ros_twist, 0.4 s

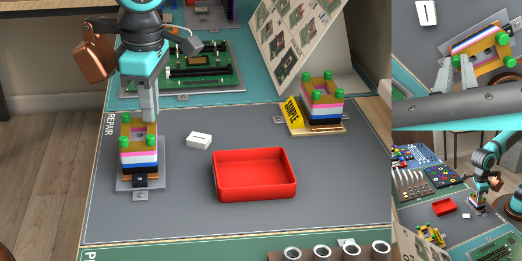R 517 308 82, 0 0 -100, 13 -99 0, 14. Camera 851 -328 506, -31 78 -55, 94 35 -3

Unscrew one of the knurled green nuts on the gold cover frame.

twist: {linear: {x: 0.000, y: 0.000, z: 0.000}, angular: {x: -0.01, y: -0.01, z: -1.75}}
gripper: {position: 0.025}
